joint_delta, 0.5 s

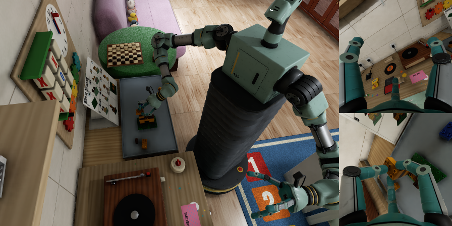R joints 58 58 -105 119 29 -91 -38, 481 -357 146, 67 -27 -69, -63 29 -72, 29, tips 0 -27 136, 20 -3 142, -20 -3 142. L joints -17 44 39 122 -91 55 -142, 449 379 449, 84 -53 -7, -53 -85 3, 142, tips 0 82 147, 71 -41 147, -71 -41 147. Torso joints 473. Base. Camera 802 335 1138, -36 -47 -80, -82 57 3

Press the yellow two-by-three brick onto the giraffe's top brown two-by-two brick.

R501501501502502498500486t500500504i474497486m525496486 B500500500
